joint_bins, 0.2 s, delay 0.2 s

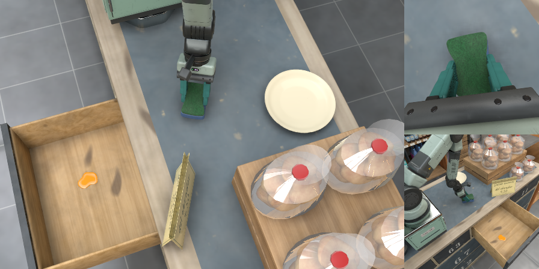R joints -6 56 13 135 -141 39 4, 378 33 914, 40 -15 -91, -48 -88 -6, 49. Camera 909 -187 2013, -35 17 -92, 33 94 5

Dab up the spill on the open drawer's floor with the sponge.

128 129 128 128 127 129 128 130
